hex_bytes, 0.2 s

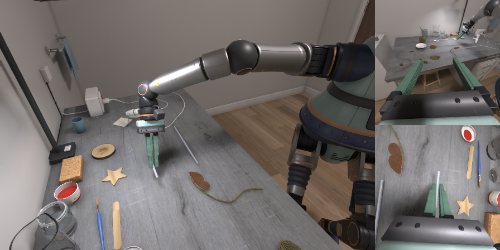R -127 450 469, 3 86 -51, -91 -20 -38, 6. L 534 281 219, -97 26 0, -4 -15 99, 80. Camera 507, -2 55 83, 100 5 0

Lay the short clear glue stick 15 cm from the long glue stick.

6307EC6FF800800800FE6800800801800800800000
